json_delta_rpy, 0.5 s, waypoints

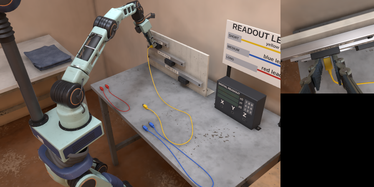R 773 189 224, 40 -9 -91, -21 -98 0, 26. Base. Camera -382 -889 919, 56 60 -56, 69 -72 -8

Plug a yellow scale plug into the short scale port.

{"arm": {"position": {"x": -11.4, "y": 2.3, "z": -5.5}, "rotation": {"roll": 0.1, "pitch": -1.1, "yaw": 0.0}}, "base": {"forward": 0.2, "left": 0.0, "turn_left": 0.0}}
